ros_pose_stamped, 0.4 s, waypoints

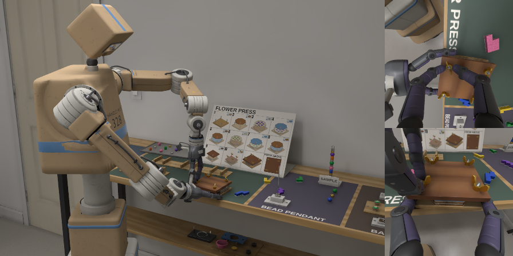R 406 133 11, 54 75 -37, 81 -59 -1, 118, tips 0 -68 146, 0 67 147. L 369 158 61, 0 0 -100, 42 91 0, 14, tips 0 15 146, 0 -15 147. Base. Camera 336 -1414 692, 1 97 -26, 100 -1 -1
right_pose: {position: {x: 0.4063, y: 0.1331, z: 0.0111}, orientation: {x: -0.739, y: -0.375, z: -0.497, w: 0.256}}
right_gripper: {position: 0.1179}
right_thumb: {thumb_x: 0.0000, thumb_y: -0.0676, thumb_z: 0.1463}
right_index: {index_x: 0.0000, index_y: 0.0669, index_z: 0.1470}
left_pose: {position: {x: 0.3690, y: 0.1577, z: 0.0612}, orientation: {x: -0.216, y: -0.976, z: 0.001, w: 0.002}}
left_gripper: {position: 0.0136}
left_thumb: {thumb_x: 0.0000, thumb_y: 0.0153, thumb_z: 0.1457}
left_index: {index_x: 0.0000, index_y: -0.0149, index_z: 0.1465}
base: {forward: 0.0000, left: 0.0000, turn_left: 0.000}

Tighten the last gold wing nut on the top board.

right_pose: {position: {x: 0.4062, y: 0.1337, z: 0.0110}, orientation: {x: -0.740, y: -0.376, z: -0.497, w: 0.253}}
right_gripper: {position: 0.1026}
right_thumb: {thumb_x: 0.0000, thumb_y: -0.0463, thumb_z: 0.1494}
right_index: {index_x: 0.0000, index_y: 0.0329, index_z: 0.1501}
left_pose: {position: {x: 0.3692, y: 0.1577, z: 0.0594}, orientation: {x: -0.377, y: -0.926, z: 0.001, w: 0.003}}
left_gripper: {position: 0.0111}
left_thumb: {thumb_x: 0.0000, thumb_y: 0.0154, thumb_z: 0.1458}
left_index: {index_x: 0.0000, index_y: -0.0139, index_z: 0.1465}
base: {forward: 0.0004, left: 0.0003, turn_left: 0.000}
